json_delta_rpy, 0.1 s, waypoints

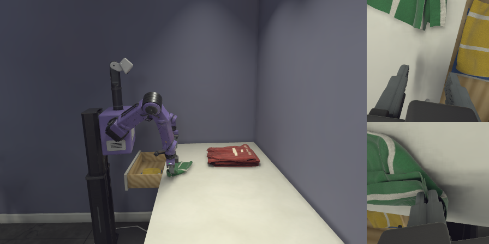R 364 -131 842, 6 37 -93, -13 -92 -37, 4. L 393 183 900, -2 -11 -99, -99 15 1, 51. Base. Camera 283 -1547 1456, 11 97 -21, 99 -12 -3

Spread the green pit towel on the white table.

{"right": {"position": {"x": 0.9, "y": 0.5, "z": 0.6}, "rotation": {"roll": 0.2, "pitch": 0.2, "yaw": 0.2}, "grip": 0.00}, "left": {"position": {"x": -5.2, "y": -22.6, "z": -11.7}, "rotation": {"roll": 0.6, "pitch": -0.3, "yaw": 0.0}}, "base": {"forward": 0.1, "left": 0.0, "turn_left": -0.1}}
